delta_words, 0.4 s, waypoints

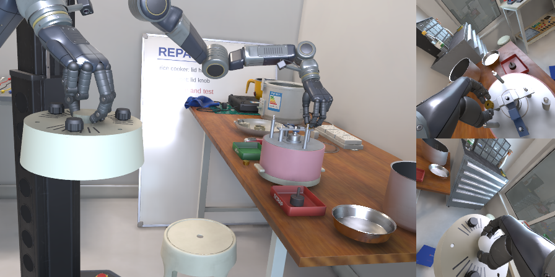R -188 154 632, 0 100 0, 89 0 -45, 32, tips 14 23 124, 23 69 125, 6 71 125, -10 43 56, -22 42 51. L 356 270 1223, 0 100 1, -36 -1 93, 19, tips 16 -30 124, 24 -65 125, 6 -63 124, -10 -43 56, -22 -42 51. Base. Camera 460, 2 28 96, 100 -9 0

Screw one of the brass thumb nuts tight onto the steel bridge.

R left 1 close 15t503527492i499488497m500487495r500500500l501499501 L left 1 up 3 near 1 ccw 44 close 1t501499500i500501500m500500500r500501501l500500502 B500500500
